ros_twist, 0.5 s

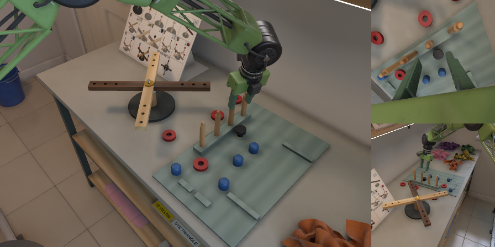R 1009 -30 139, -3 22 -97, 99 10 0, 52. Base. Camera 596 -678 773, 24 68 -69, 93 -35 -2

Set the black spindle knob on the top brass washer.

twist: {linear: {x: 0.017, y: -0.021, z: -0.122}, angular: {x: 0.07, y: 0.00, z: 0.50}}
gripper: {position: 0.052}
cmd_vel: {linear: {x: 0.000, y: 0.000}, angular: {z: 0.000}}
